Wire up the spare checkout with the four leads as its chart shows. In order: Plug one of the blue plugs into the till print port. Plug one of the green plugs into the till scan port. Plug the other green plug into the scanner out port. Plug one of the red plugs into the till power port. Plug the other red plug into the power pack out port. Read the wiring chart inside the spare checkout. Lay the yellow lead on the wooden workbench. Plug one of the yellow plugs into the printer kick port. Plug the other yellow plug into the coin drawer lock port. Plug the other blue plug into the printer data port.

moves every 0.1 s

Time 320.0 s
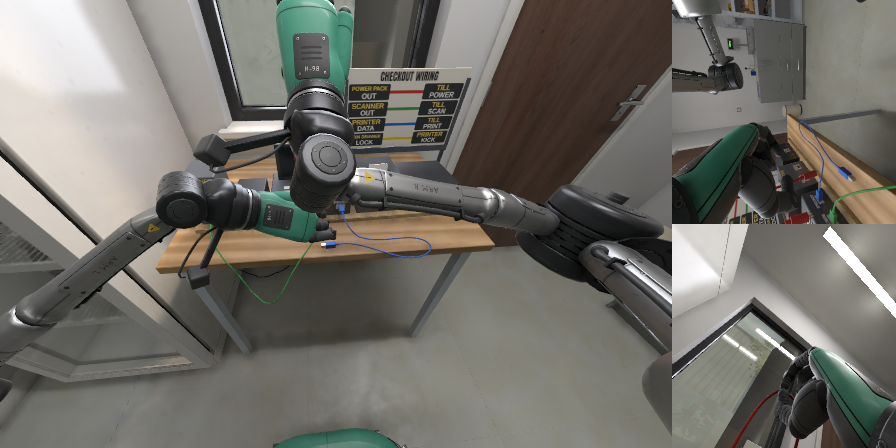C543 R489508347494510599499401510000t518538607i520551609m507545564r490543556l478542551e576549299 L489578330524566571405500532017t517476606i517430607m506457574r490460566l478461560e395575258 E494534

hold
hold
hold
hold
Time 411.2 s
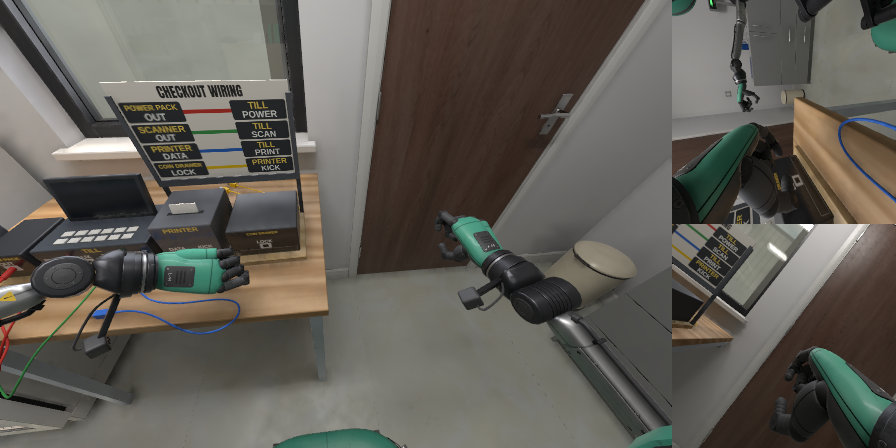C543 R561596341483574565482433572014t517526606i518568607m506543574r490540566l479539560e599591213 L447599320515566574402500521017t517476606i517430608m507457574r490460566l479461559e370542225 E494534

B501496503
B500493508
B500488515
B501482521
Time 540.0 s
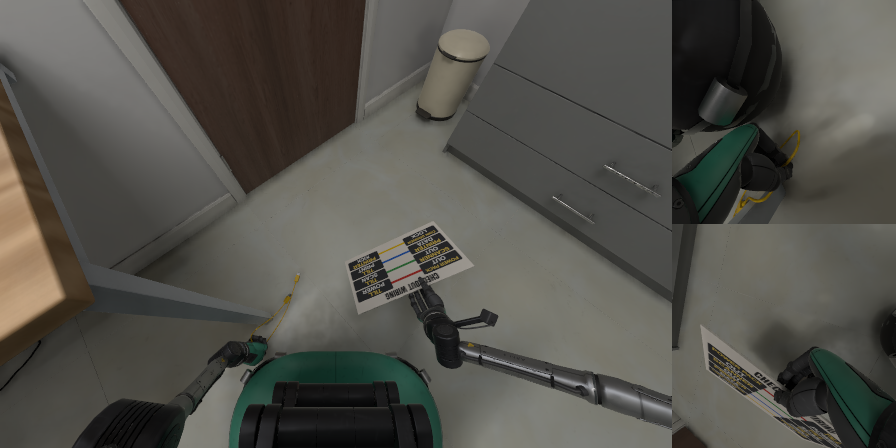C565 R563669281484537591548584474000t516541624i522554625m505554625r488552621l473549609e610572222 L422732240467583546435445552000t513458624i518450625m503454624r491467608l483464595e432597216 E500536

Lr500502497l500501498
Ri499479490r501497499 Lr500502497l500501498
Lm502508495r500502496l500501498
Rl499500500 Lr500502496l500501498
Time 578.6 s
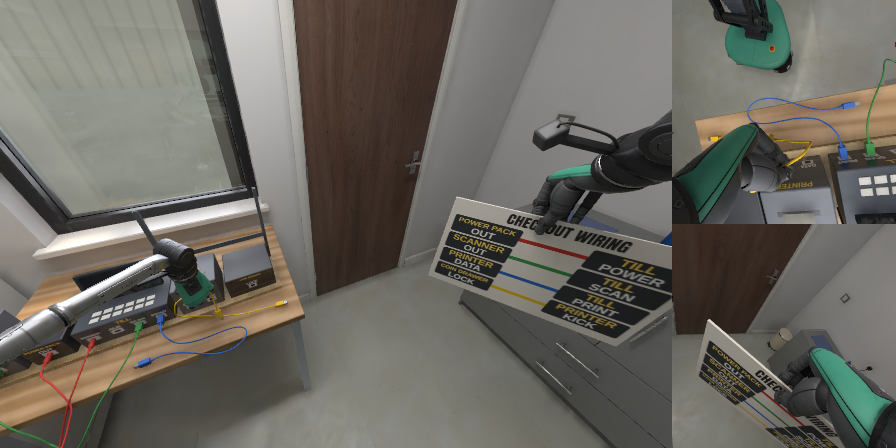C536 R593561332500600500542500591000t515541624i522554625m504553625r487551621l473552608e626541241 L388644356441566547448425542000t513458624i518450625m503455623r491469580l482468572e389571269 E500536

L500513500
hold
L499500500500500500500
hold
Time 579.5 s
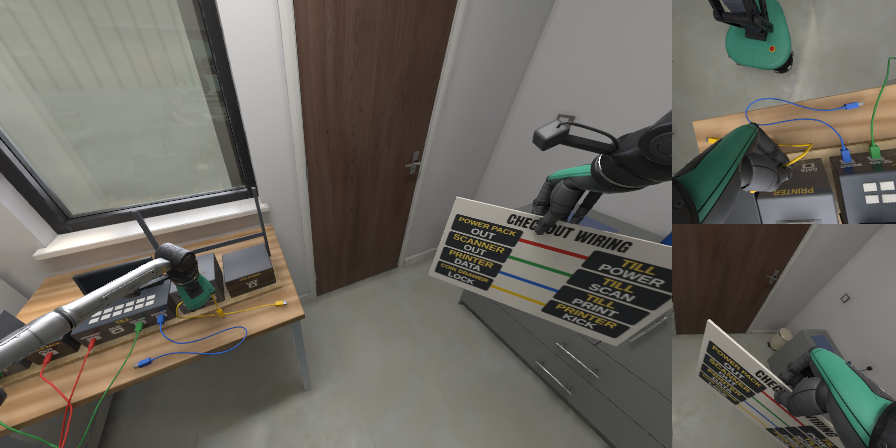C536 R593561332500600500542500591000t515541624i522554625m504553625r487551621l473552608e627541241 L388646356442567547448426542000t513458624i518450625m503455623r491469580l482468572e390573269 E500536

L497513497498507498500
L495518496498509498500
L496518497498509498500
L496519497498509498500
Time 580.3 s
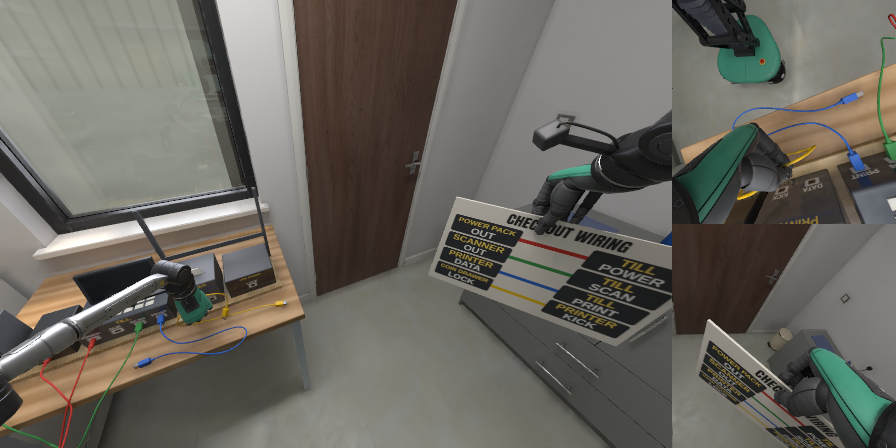C536 R593561332500600500542500591000t515541624i522554625m504553625r487551621l473552608e627541241 L386660355457573553454431557000t513458624i518450625m503455623r491469579l482468572e393576270 E500536

L501518501497506497500
Ri497477488r502494497 L501517501497506498500
L500517501497505498500
L500511501
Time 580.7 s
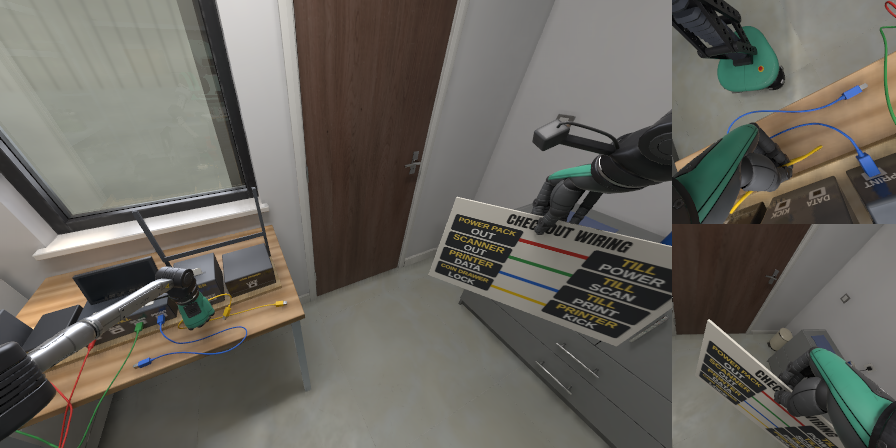C536 R593561332500600500542500591000t515541624i522554625m504553625r488551621l473552608e627541241 L387667355463576553457435563000t513458624i518450625m503455623r491469579l482468572e398579274 E500536

L500504500
hold
hold
hold
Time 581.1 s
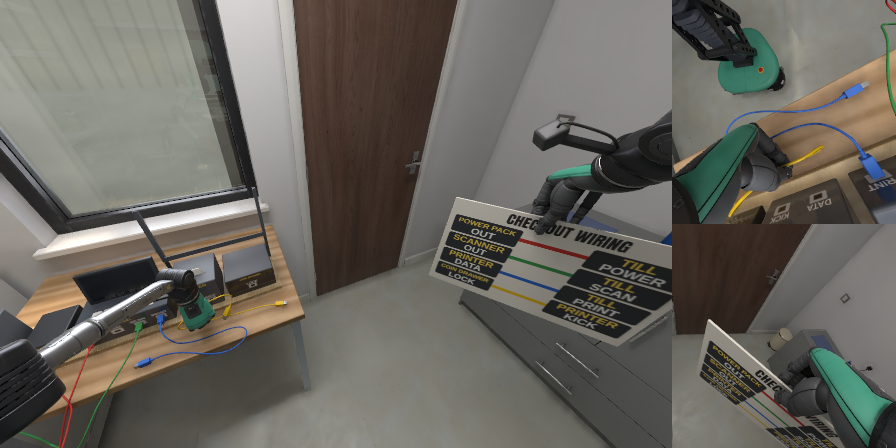C536 R593561332500600500542500591000t515541624i522554625m504553625r488551621l473552608e627541241 L387669355464577553457436564000t513458624i518450625m503455623r491469579l482468572e399579274 E500536

hold
L499501494499499499500
L498502488497498498500
L496502484496497498500
L497502484496497497500
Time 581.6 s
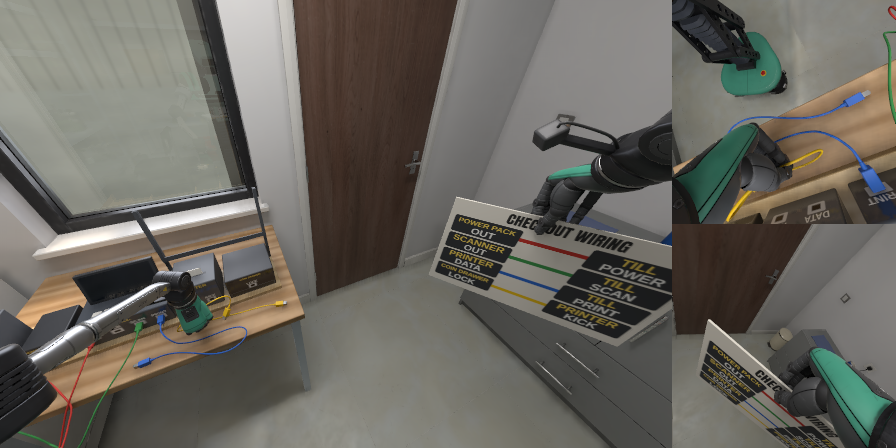C536 R593561332500600500542500591000t515541624i522554625m504553625r488551621l473552608e626541241 L386669351464579550454439565000t513458624i518450625m503455623r491469579l482468572e398579272 E500536

L498503485497497497500
L499505486496496497500
L501507486495496496500
L502507487495496496500
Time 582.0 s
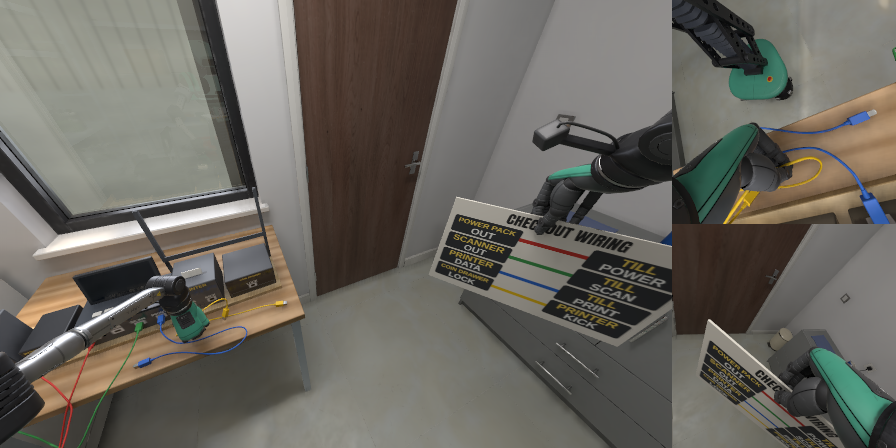C536 R593561332500600500542500591000t515541624i522554625m504553625r488551621l473552608e627541241 L386671346466583544448444565000t513458624i518450625m503455623r491469579l482468572e396579270 E500536

L501505492
hold
hold
L500499500
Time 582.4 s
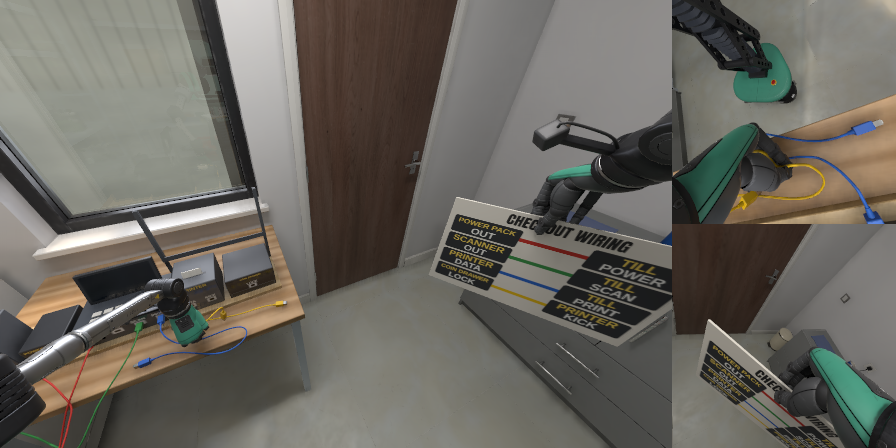C536 R593561332500600500542500591000t515541624i522554625m504553625r488551621l473552608e627541241 L386673343466585541446447565000t513458624i518450625m503455623r491469579l482468572e396580270 E500536

Rt504532484r500495497
hold
hold
hold
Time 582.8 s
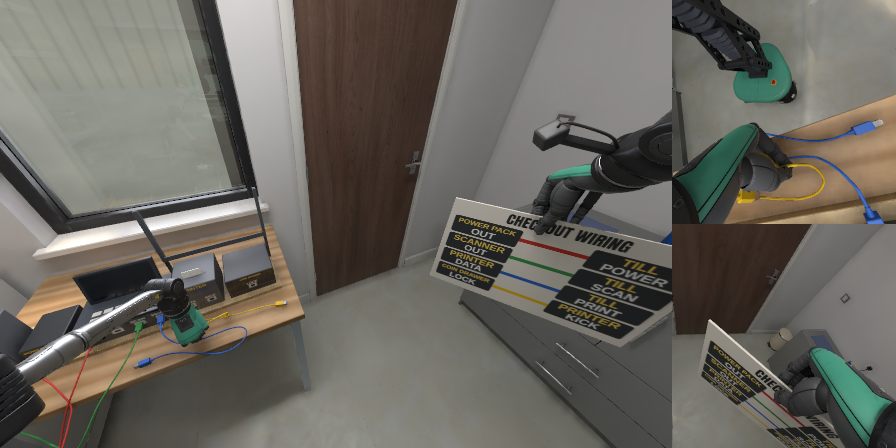C536 R593561332500600500542500591000t516541625i522554625m504553625r488551621l473552608e626541241 L386673343466585541446447566000t513458624i518450625m503455623r491469579l482468572e396580270 E500536

hold
hold
Lt503504500i503495500m501491502r499491530l498491526
Lt503511500i503487500m501485503r496469542l490469537
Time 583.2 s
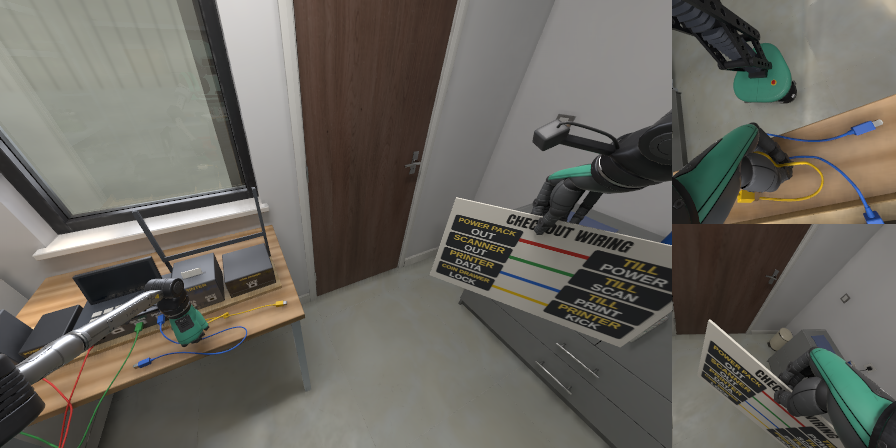C536 R593561332500600500542500591000t516541625i522554625m504553625r488551621l473552608e627541241 L386673343466585541446447566000t514459624i520448625m503451624r488467598l481466588e396580270 E500536

Lt503517500i503482498m500482502r498465534l491469531
Lt501516500i501484500m500488500r499476512l493472512
Lt499509500m500490500r499488503l499486502
Lr499493501l500491500
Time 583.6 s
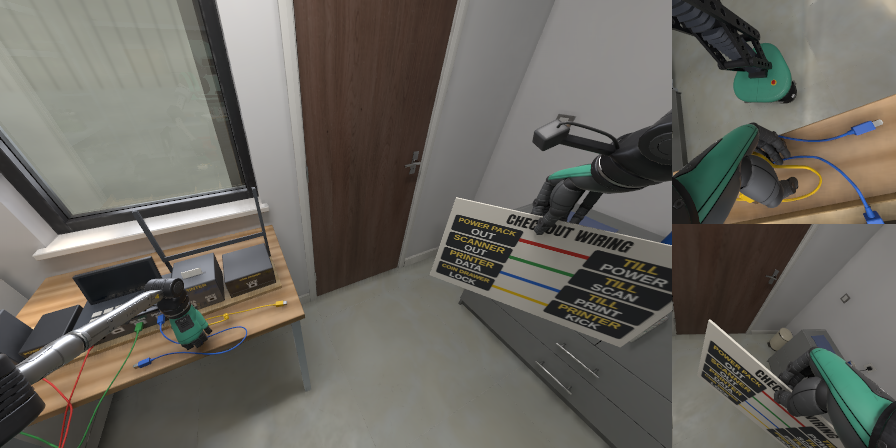C536 R593561332500600500542500591000t516541625i522554625m504553625r488551621l473552608e627541241 L386673343466585541446447566028t515475624i521431625m504433625r488434621l472431609e396580270 E500536

Lr499494501
hold
hold
hold
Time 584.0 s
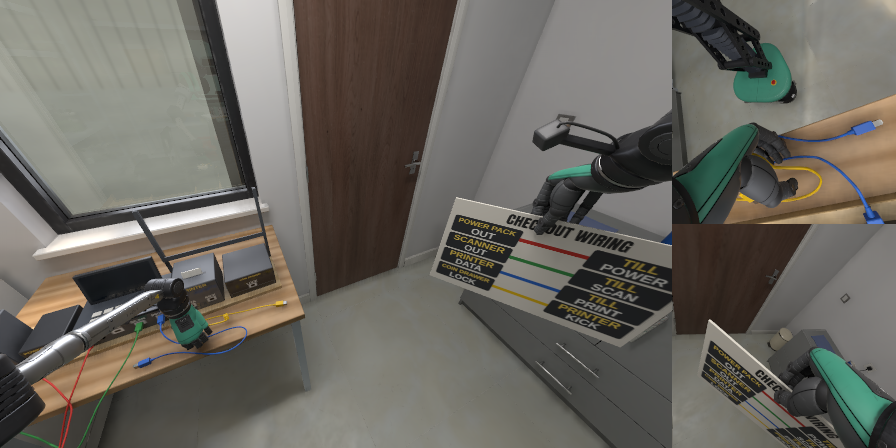C536 R593561332500600500542500591000t516541625i522554625m504553625r488551621l473552608e627541241 L386673343466585541446447566030t515476624i521431625m504431626r487430622l472428609e396580270 E500536

hold
hold
L502495497
L504491494
L505488493
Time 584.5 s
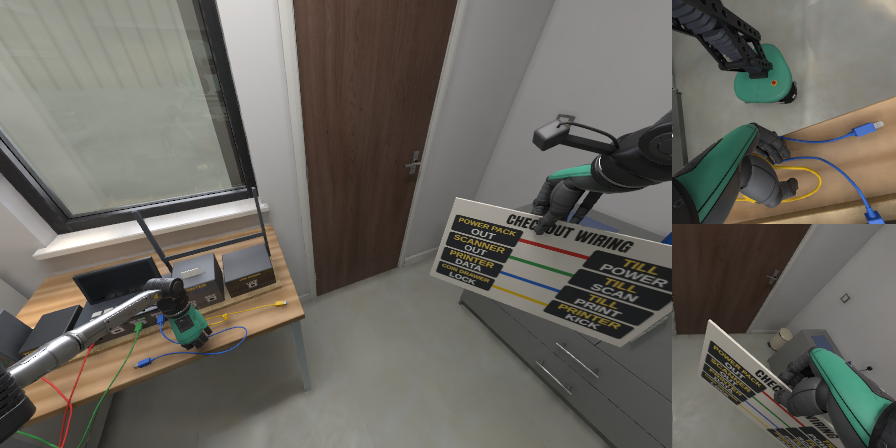C536 R593561332500600500542500591000t516541625i522554625m504553625r488551621l473552608e626541241 L386671342466585541446447566030t515476624i521431625m504431626r487430622l472428609e394579268 E500536

L505488493
Rt503532483r501496498 L505487492
L506486491
L508483489
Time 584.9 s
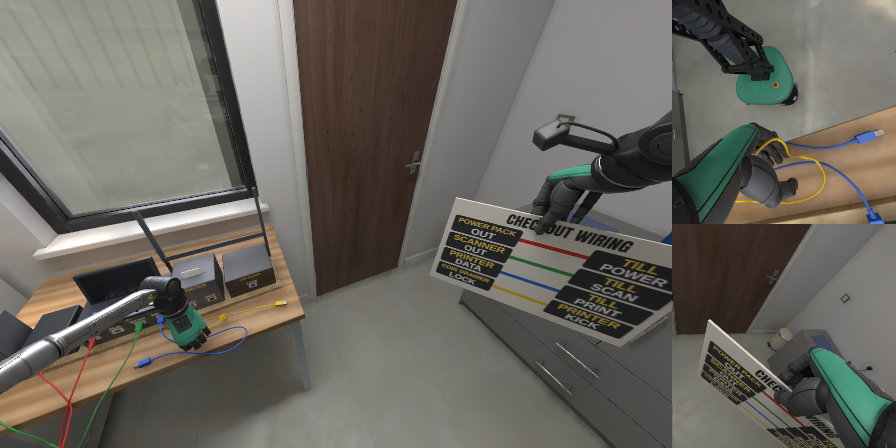C536 R593561332500600500542500591000t515541624i522554625m504553625r488551621l473552608e627541241 L389666339466585541446447565030t515476624i521431625m504431626r487430622l472428609e389576264 E500536

L510480487
L511479485
L510481485
L506487491
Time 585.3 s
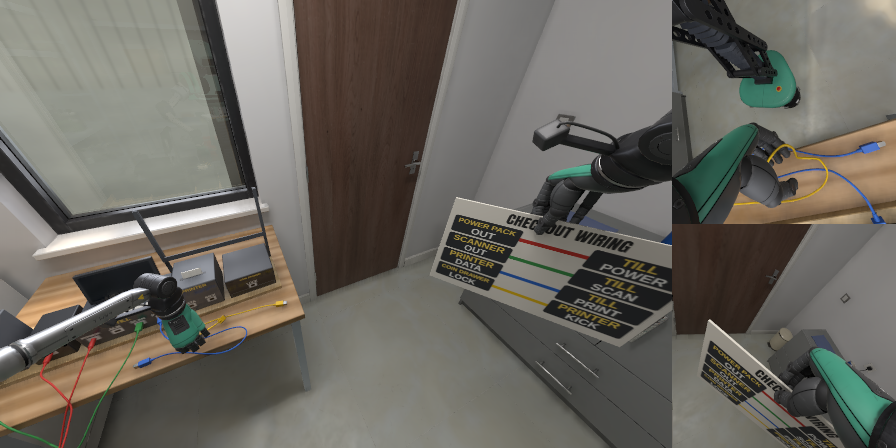C536 R593561332500600500542500591000t515541624i522554625m504553625r488551621l473552608e627541241 L393658334466585541446447565030t515476624i521431625m504431626r487430622l472428609e384572258 E500536

hold
hold
hold
L500500500
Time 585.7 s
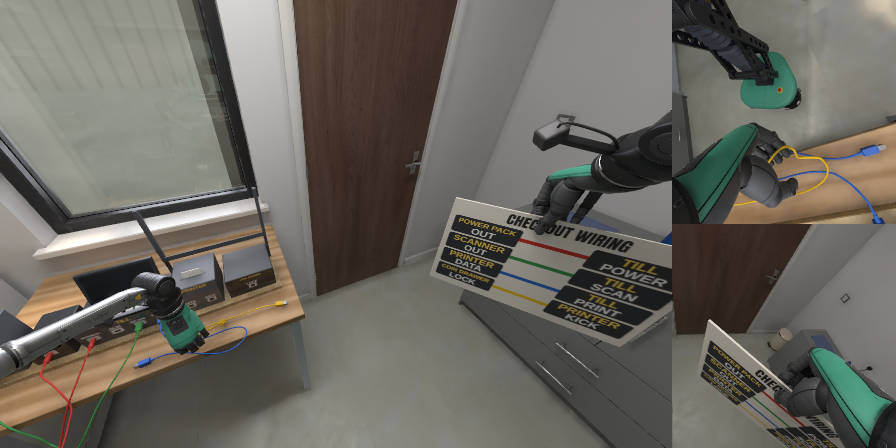C536 R593561332500600500542500591000t515541624i522554625m504553625r488551621l473552608e627541241 L393657333466585541446447565030t515476624i521431625m504431626r487430622l472428609e383571258 E500536

Ri498476487r500497498
L500500501
L496502507
Ri499477488 L491504514500501500500
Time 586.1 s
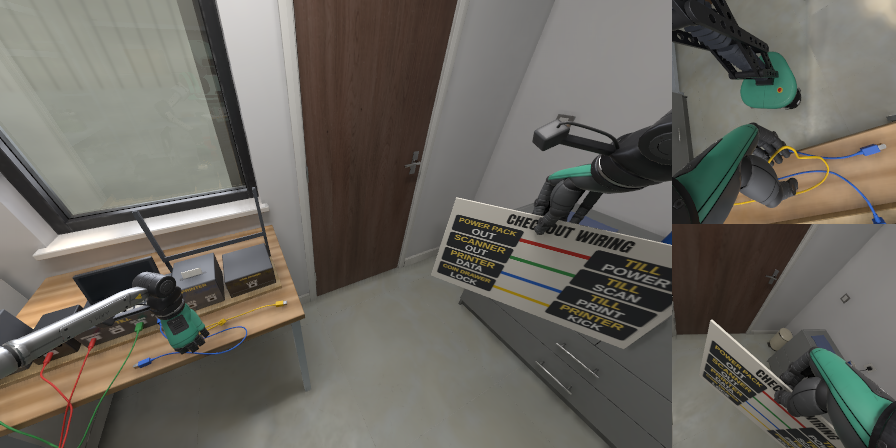C536 R593561332500600500542500591000t515541624i520554625m504553625r488551620l473552608e626541241 L393657334466585541446447565030t515476624i521431625m504431626r487430622l472428609e383571259 E500536

L488505519500502500500
L488505520
L489506519500501500500
L489506519500501500500
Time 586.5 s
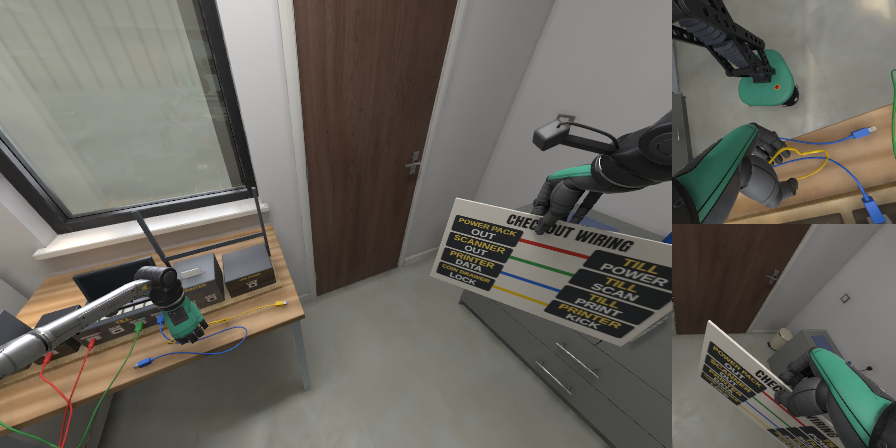C536 R593561332500600500542500591000t515541624i521554625m504553625r488551620l473552608e627541241 L388659341467585541447448567030t515476624i521431625m504431626r487430622l472428609e388574265 E500536

L489506519500502500500
L489505519
L489505519501502501500
L489505518
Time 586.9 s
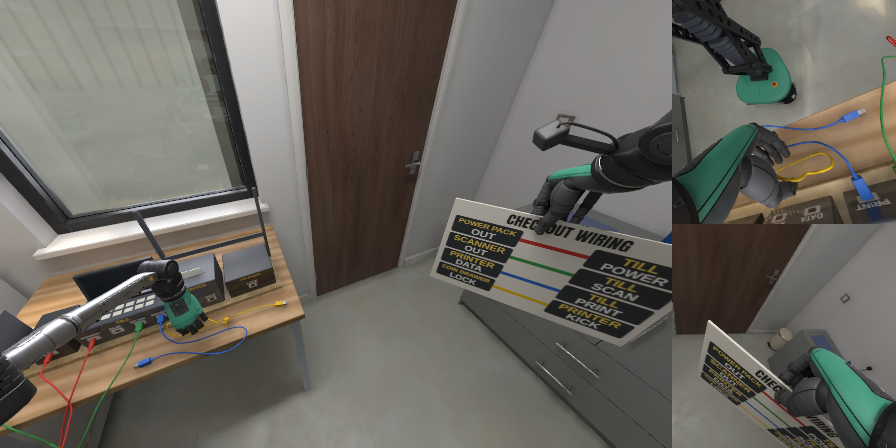C536 R593561332500600500542500591000t515541624i521554625m504553625r488551620l473552608e627541241 L384662349468585542449448568030t515476624i521431625m504431626r487430622l472428609e395576273 E500536

L493504511
hold
Rr501498499
L499499499500500500500
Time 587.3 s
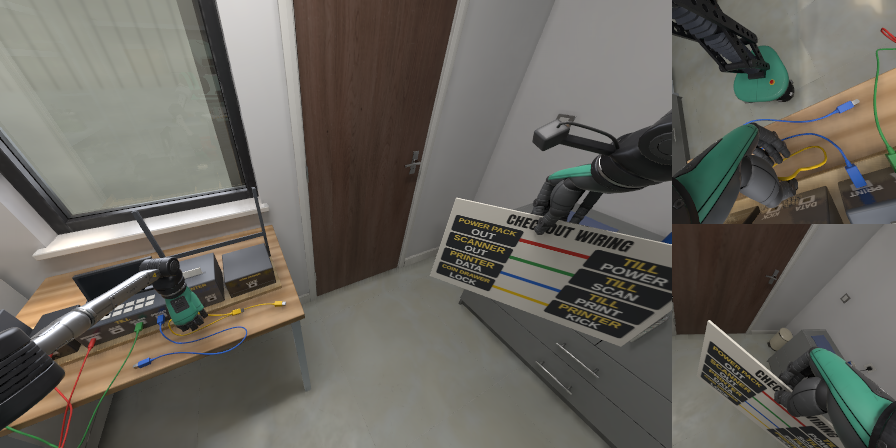C536 R593561332500600500542500591000t515541624i521554625m504553625r488552620l473552608e626541241 L382663352468585543449447568030t515476624i521431625m504431626r487430622l472428609e399576276 E500536

hold
hold
hold
hold
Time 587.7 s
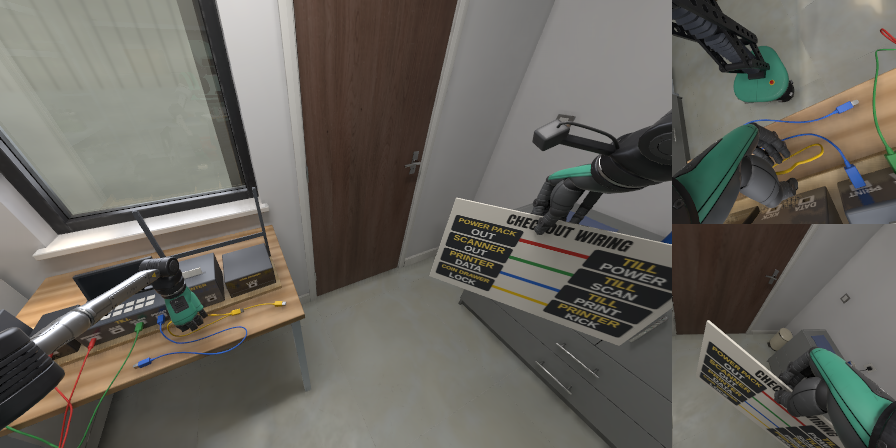C536 R593561332500600500542500591000t515541624i521554625m504553625r488552621l473552608e627541241 L382663352469585542449447568030t515476624i521431625m504431626r487430622l472428609e399576276 E500536

hold
hold
Li499492501m501494500r501492501l502496500
Li499491501m501491502r501491501l501492500
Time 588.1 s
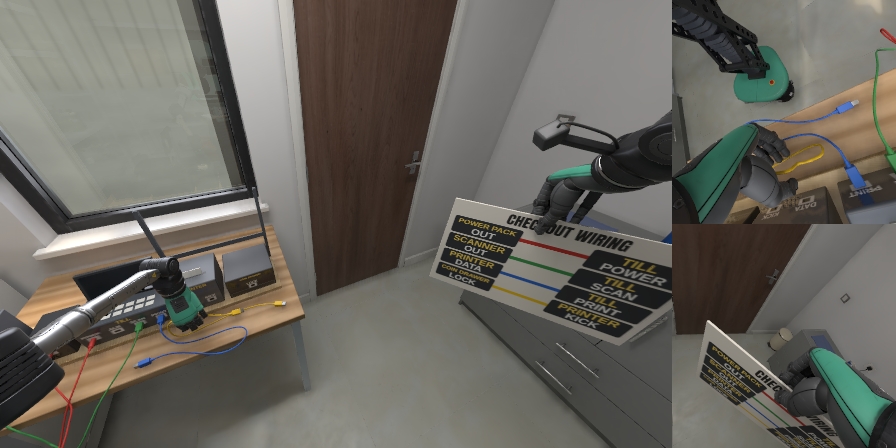C536 R593561332500600500542500591000t515541624i521554625m504553625r488552621l473552608e627541241 L382663352468585542449447568033t515476624i521426626m504428626r488426622l473426609e399576276 E500536

Li499491501m501491502r501491501l501492499
Li500491500m500491501r500491501l501492499
Li501491500m500491501r500491500l501492499
Li501491500m500490501r500491500l500492499
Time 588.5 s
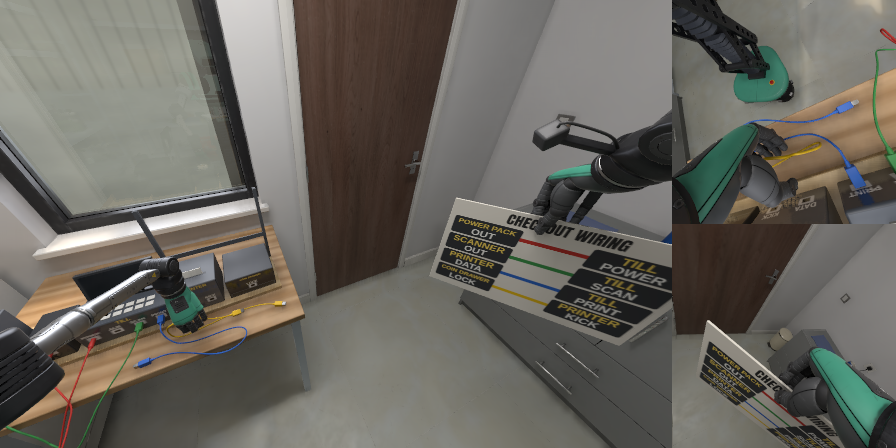C536 R593561332500600500542500591000t515541624i521554625m504553625r488552621l473552608e626541241 L382663352468585542449447568045t515476624i521415626m505416628r488414623l475415608e399576276 E500536

Li501491499m500490500r499491500l499492498
Li500491499m500490500r499491499l498492498
Li500491499m500490500r499491499l498492498
Li500491498m500490499r500491499l498493497
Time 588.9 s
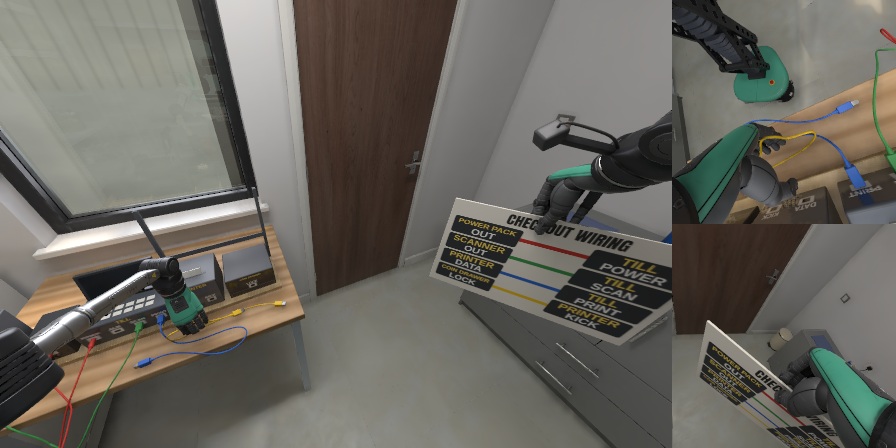C536 R593561332500600500542500591000t515541624i521554625m504553625r488552621l473552608e627541241 L382663352468585542449447568058t515476624i521403625m504403628r487403622l472405606e399576276 E500536

Li500491498m500490499r500491498l498493497
Li501491497m500490498r500491498l498493497
Ri498476487r500498499 Li501491497m500490498r499491497
Li501492498m500490498r499491497l499495498
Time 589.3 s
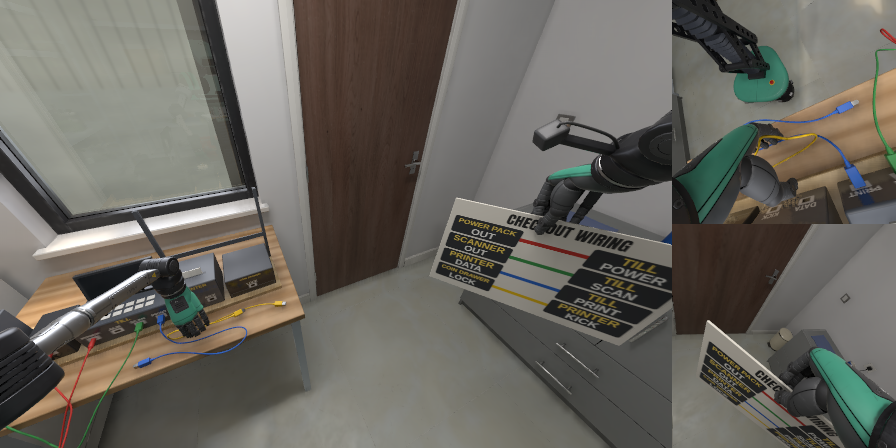C536 R593561332500600500542500591000t515541624i521554625m504553625r488552621l473552608e627541241 L382663352468585542449447568070t515476624i522392622m504390626r487391620l470397602e399576276 E500536

Li500496499m500490497r499492497l499496498
Li500496499m500490497l499496498
Li500495498m500491497r500497499l499496498
Lr500498500
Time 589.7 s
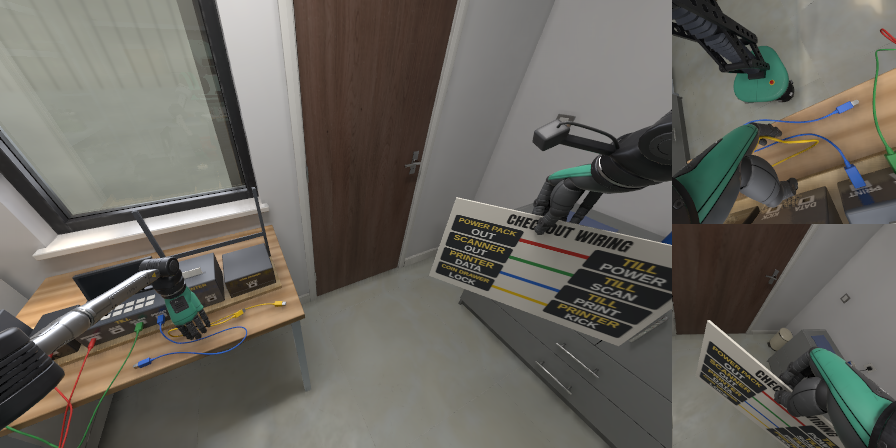C536 R593561332500600500542500591000t515541624i521554625m504553625r488552621l473552608e627541241 L382663352468585542449447568079t515476624i522385620m504378623r486384617l469391599e399576276 E500536

Li500496498r500498500l499497498
Li500496498r500498500l500498498
Lr500497499
Lr500497499
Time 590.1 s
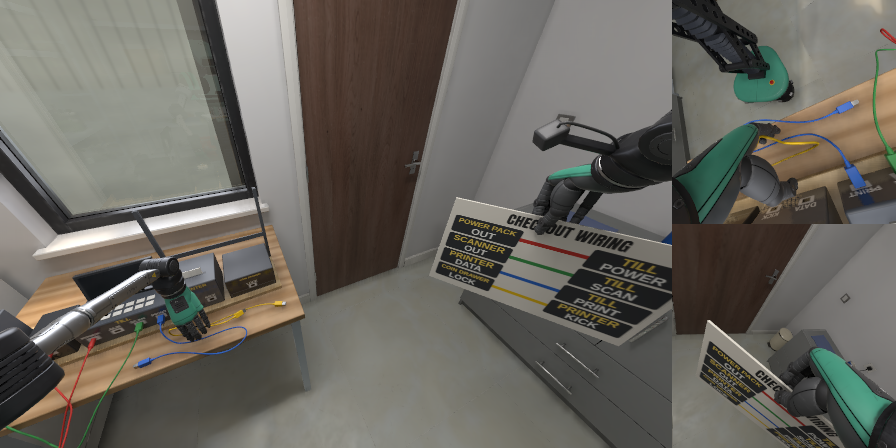C536 R593561332500600500542500591000t515541624i521554625m504553625r488552621l473552608e627541241 L382663352468585542449447568082t515476624i523380618m504376622r486381617l469391599e399576276 E500536

Ll499497498
Ll499497498
hold
hold
